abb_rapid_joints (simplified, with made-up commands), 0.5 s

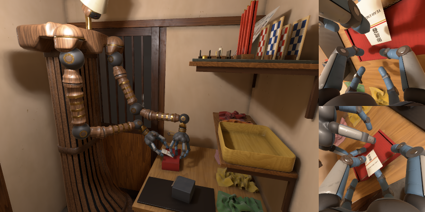R joints -24 -5 -27 93 -41 -59 -123, 538 116 934, 73 6 -68, -67 -7 -74, 39, tips 0 -37 184, 85 0 179, 1 22 182, -85 0 179. L joints -7 20 3 72 19 -93 -55, 669 93 917, -5 -34 -94, -51 82 -27, 70, tips 0 45 179, 45 0 179, 0 -45 179, -45 0 179. Torso joints 644. Base. Camera 814 -1073 1624, -25 93 -26, 97 26 2
T_ROB_R: MoveAbsJ [-24.5,-4.6,-26.9,93.4,-41.0,-59.2,-122.9], v10, fine, tool0;
T_ROB_R: g_MoveTo 39.2;
T_ROB_R: Set_thumb [0.0,-37.1,183.6];
T_ROB_R: Set_index [85.0,0.0,178.8];
T_ROB_R: Set_middle [0.8,21.7,181.5];
T_ROB_R: Set_ring [-84.9,-0.3,178.6];
T_ROB_L: MoveAbsJ [-7.2,19.7,3.1,71.9,18.8,-92.8,-55.0], v10, fine, tool0;
T_ROB_L: g_MoveTo 69.8;
T_ROB_L: Set_thumb [0.0,44.5,178.6];
T_ROB_L: Set_index [44.6,-0.2,178.8];
T_ROB_L: Set_middle [-0.2,-44.9,178.9];
T_ROB_L: Set_ring [-44.9,-0.2,178.9];
Set_torso [644.2];
Set_base [0.0,0.0,0.0];

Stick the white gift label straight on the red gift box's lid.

T_ROB_R: MoveAbsJ [-23.5,-17.1,-21.8,108.2,-40.5,-57.4,-131.8], v200, fine, tool0;
T_ROB_R: g_MoveTo 30.6;
T_ROB_R: Set_thumb [0.0,-37.2,183.7];
T_ROB_R: Set_index [85.0,0.0,178.7];
T_ROB_R: Set_middle [-2.2,13.7,181.1];
T_ROB_R: Set_ring [-85.0,-0.3,178.5];
T_ROB_L: MoveAbsJ [-7.1,19.3,3.4,71.3,19.6,-91.8,-55.9], v10, fine, tool0;
T_ROB_L: g_MoveTo 82.3;
T_ROB_L: Set_thumb [0.0,57.3,182.3];
T_ROB_L: Set_index [45.0,-0.2,179.1];
T_ROB_L: Set_middle [-0.2,-44.8,179.4];
T_ROB_L: Set_ring [-44.8,-0.2,179.3];
Set_base [-0.1,-0.1,0.0];
